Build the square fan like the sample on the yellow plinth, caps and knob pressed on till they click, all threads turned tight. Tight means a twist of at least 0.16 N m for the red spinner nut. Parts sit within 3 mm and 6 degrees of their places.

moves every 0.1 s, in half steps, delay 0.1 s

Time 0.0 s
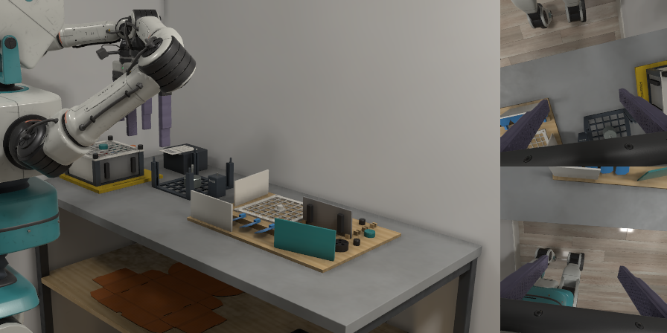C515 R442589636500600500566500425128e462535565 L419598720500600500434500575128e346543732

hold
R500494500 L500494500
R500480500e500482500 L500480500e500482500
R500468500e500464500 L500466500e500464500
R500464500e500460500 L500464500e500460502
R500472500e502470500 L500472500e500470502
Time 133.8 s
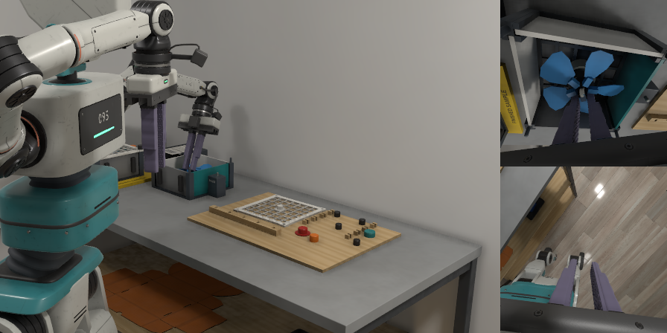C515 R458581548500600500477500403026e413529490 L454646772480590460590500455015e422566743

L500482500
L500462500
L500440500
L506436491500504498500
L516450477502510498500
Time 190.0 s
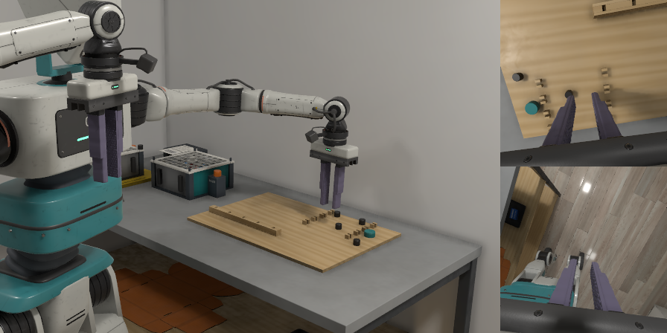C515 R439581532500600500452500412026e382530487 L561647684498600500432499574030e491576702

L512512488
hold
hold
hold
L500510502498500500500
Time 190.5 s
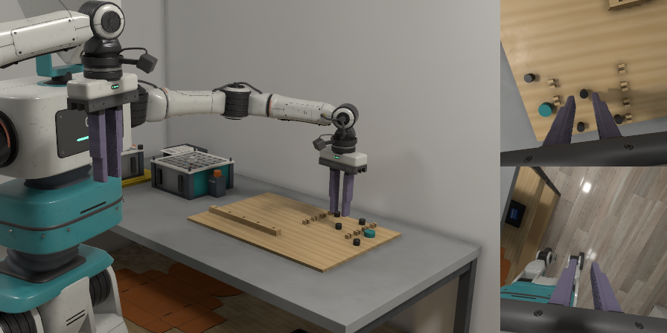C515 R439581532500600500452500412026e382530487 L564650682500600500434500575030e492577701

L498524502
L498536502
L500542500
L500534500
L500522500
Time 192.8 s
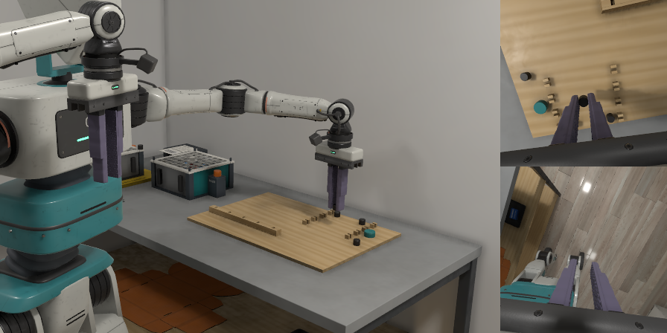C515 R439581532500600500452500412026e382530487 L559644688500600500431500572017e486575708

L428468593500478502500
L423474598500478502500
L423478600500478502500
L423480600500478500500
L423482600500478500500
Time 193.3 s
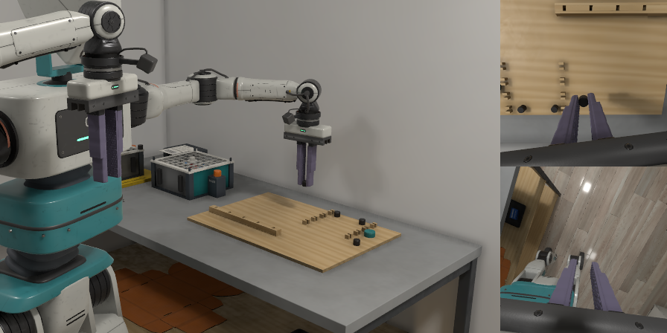C515 R439581532500600500452500412026e382530487 L538637715500600500417500556017e464571726

L423486600500476502500e420494536
L423488600500476502500
L425488600500478502500
L422488602502478502500
L422490602502478500500e435498512
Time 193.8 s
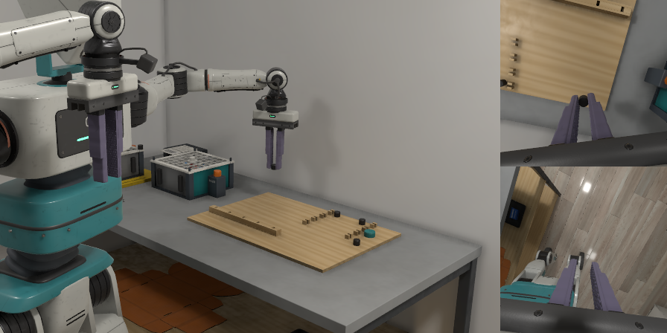C515 R439581532500600500452500412026e382530487 L517633743500600499407500536017e443568733

L422492602500478500500
L422496602500478502500
L425498600502476502500
L427500598502478500500e469498500
L430502591502480500500e478508500
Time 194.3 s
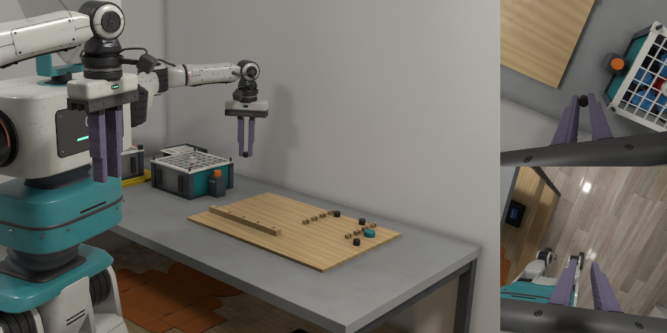C515 R439581532500600500452500412026e382530487 L496632771500600499401500516017e431568734

L449508566502484500500e488508500
L470512539502490500500
L489508518
hold
hold
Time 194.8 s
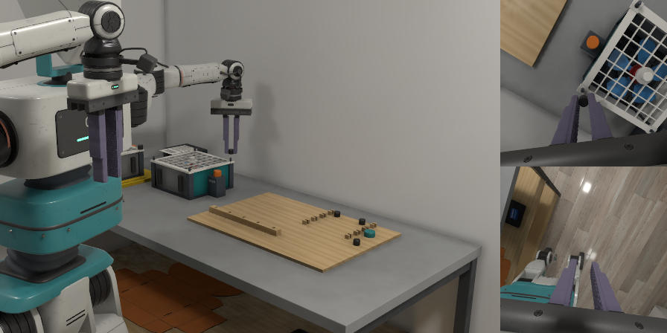C515 R439581532500600500452500412026e382530487 L488634781500600499400500507017e430569734

hold
hold
L498502489
L498506479
L499508484
L499510492
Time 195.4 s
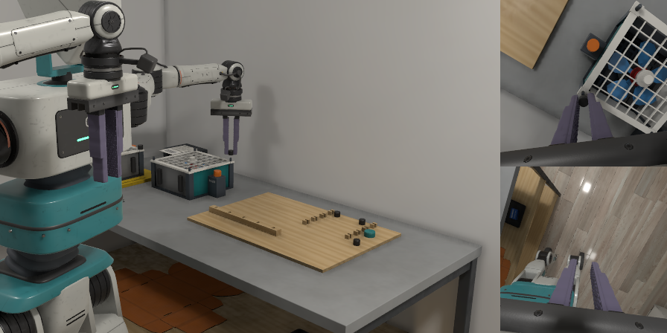C515 R439581532500600500452500412026e382530487 L488635778500600500400500508017e427569734

L501514496
L500516498
L500514500
L500510500
L500506500
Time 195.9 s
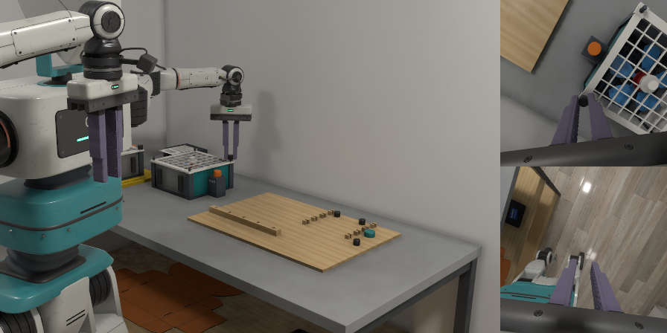C515 R439581532500600500452500412026e382530487 L488638778500600500400500507017e427570734

hold
hold
L500508500
L500514500
L500520500
L500526500
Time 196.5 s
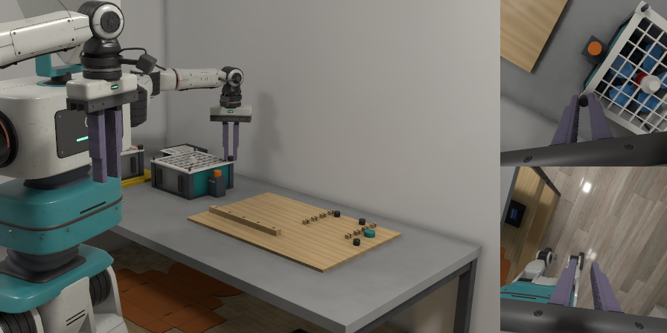C515 R439581532500600500452500412026e382530487 L488639778500600500400500507017e427570735

L500526500498502502500
hold
hold
hold
L500510500
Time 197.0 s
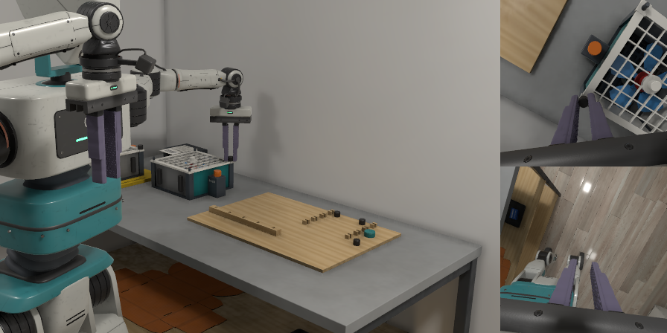C515 R439581532500600500452500412026e382530487 L488640778500600500400500508017e427570735

L500500500
L500496500
hold
hold
L500496500500500500510
hold
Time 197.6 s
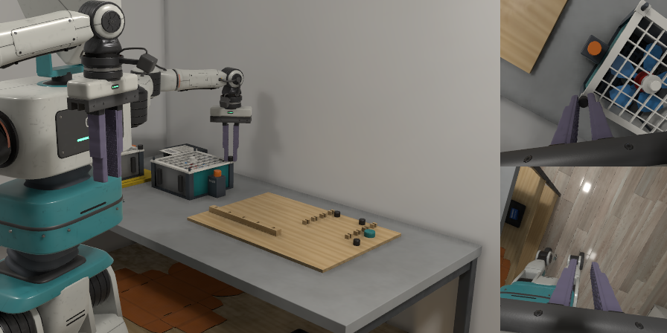C515 R439581532500600500452500412026e382530487 L488640778500600499400500508017e427570734

hold
hold
L500498500
L500488500
L503476496
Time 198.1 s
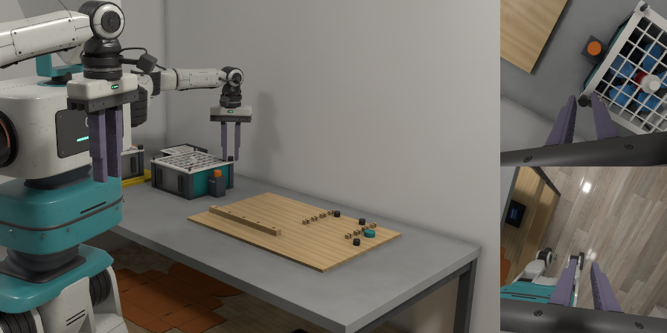C515 R439581532500600500452500412026e382530487 L488639778500600499400500508027e427569734

L514468480500504500500
L526470460500508500500e502494500
L547480429500516500500e504498499
L564490406500520500500e520502502
L572496395500522500500e529500499
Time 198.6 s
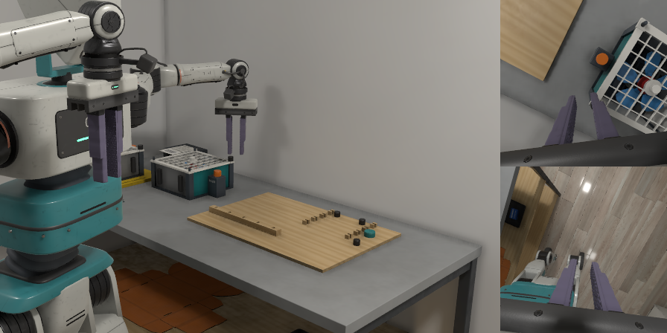C515 R439581532500600500452500412026e382529487 L496632766500600499401500517027e429568734

L572502393500524500503e537504499
L570508393500524500500
L574508394498524500500
L572512395498522502500
L572512393498522500500e568510486
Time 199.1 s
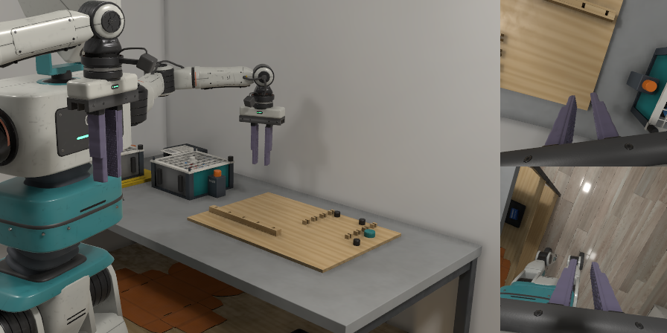C515 R439581532500600500452500412026e382529487 L516633737499600500408499539027e443568733

L572514393498524500500e571514480
L572512395500524500500
L572514395500522500500
L572516395498522498500
L572518397498524498500
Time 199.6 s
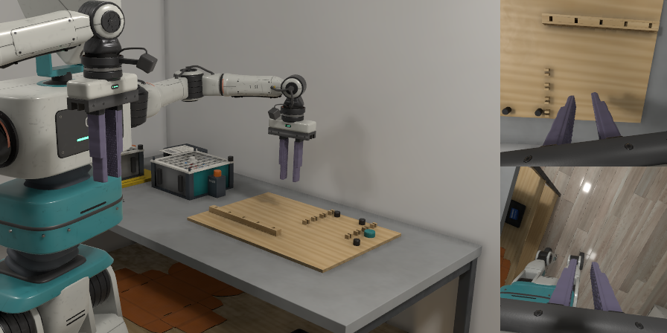C515 R439581532500600500452500412026e382530487 L536637707499600500418499558030e466571725

L570518397500524500500
L572518395500522500500
L572520395500522498500
L570522395500524498500e574508418
L572522397500524498500
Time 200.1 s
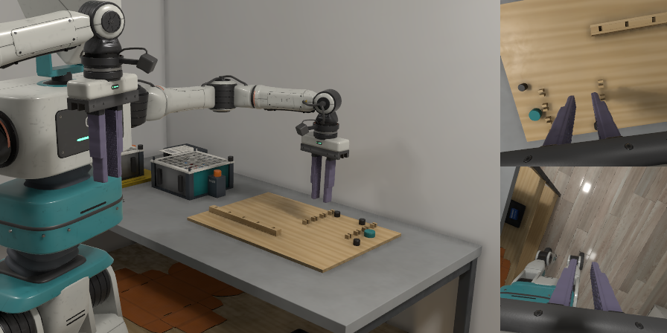C515 R439581532500600500452500412026e382529487 L555642678498600500433499574030e489575704

L571524401500522498500
L564528408500520498503
L545526433500514498500
L528520460500508498500
L513512484498504498500
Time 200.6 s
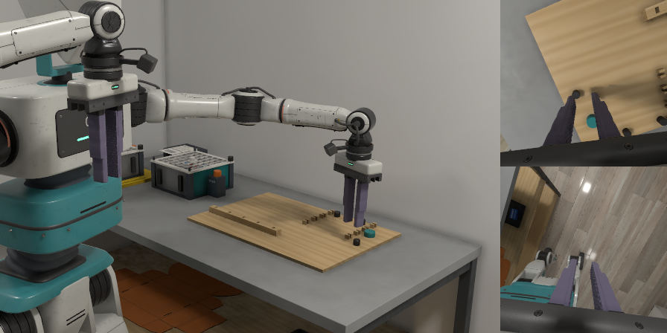C515 R439581532500600500452500412026e382529487 L571649655498600501447499585030e502578680

hold
hold
hold
hold
hold
L500510500
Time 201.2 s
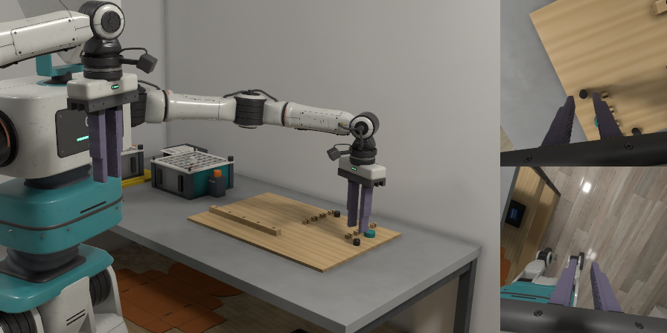C515 R439581532500600500452500412026e382529487 L572650654499600500448500586033e501578679

L500524500500500498500
L500536500
L500542500
L500534498
L500522500
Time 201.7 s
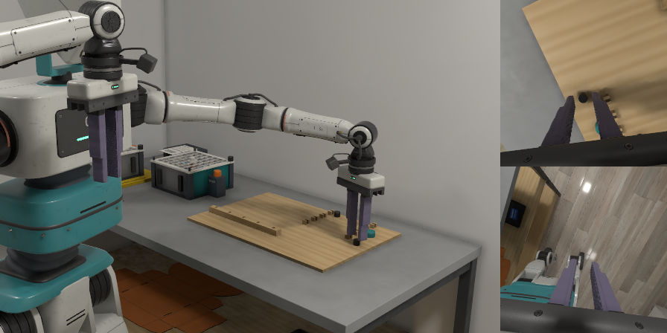C515 R439581532500600500452500412026e382529487 L572658654500600500448500585033e501582679

L500510500
hold
hold
L500500502500500500467
hold
hold
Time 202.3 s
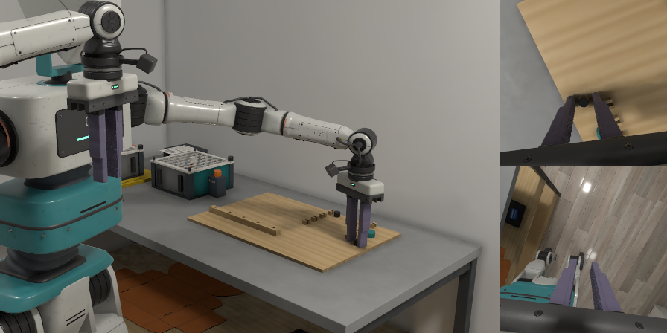C515 R439581532500600500452500412026e382529487 L572660654500600500448500586033e501583679

hold
hold
hold
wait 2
L500488500
L500472500
